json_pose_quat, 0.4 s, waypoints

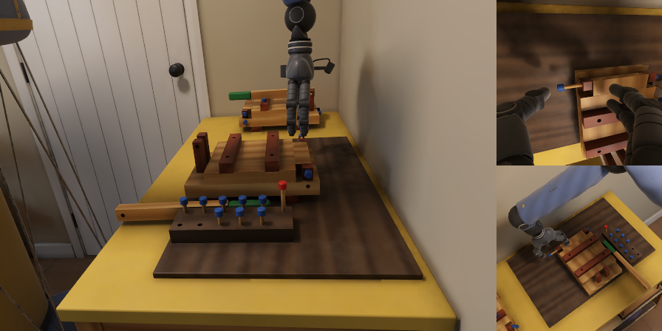R 863 -165 132, -7 -18 -98, -37 -91 19, 104, tips 0 -64 177, 15 63 178, -15 63 178. Base. Camera 605 -980 394, 12 91 -40, 98 -17 -8
{"arm": {"position": [0.863, -0.165, 0.132], "rotation": [0.093, 0.977, -0.190, -0.018], "gripper": 0.104, "thumb": [0.000, -0.064, 0.177], "index": [0.015, 0.063, 0.178], "middle": [-0.015, 0.063, 0.178]}, "base": [0.000, 0.000, 0.000]}

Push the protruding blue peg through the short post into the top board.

{"arm": {"position": [0.863, -0.166, 0.113], "rotation": [0.099, 0.980, -0.169, -0.021], "gripper": 0.105, "thumb": [0.000, -0.065, 0.177]}}
